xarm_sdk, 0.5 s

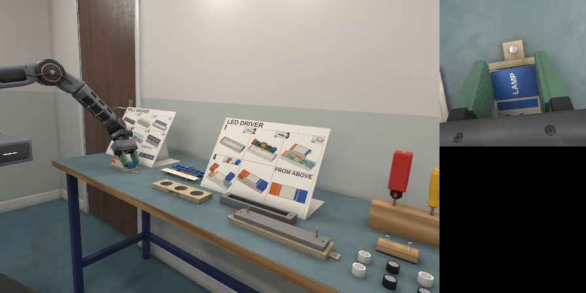R 357 504 44, 60 -15 -79, -24 -97 0, 43. Base. Camera 1188 -385 351, -40 90 -19, 91 41 5
arm.set_servo_cartesian([357.0, 503.8, 44.1, 179.7, -37.9, -13.5])
arm.set_gripper_position(390)
base.move(0.0, 0.0, 0.0)

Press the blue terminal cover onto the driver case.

arm.set_servo_cartesian([357.2, 503.9, 47.3, 179.3, -37.4, -13.3])
arm.set_gripper_position(304)
base.move(0.1, 0.0, 0.0)
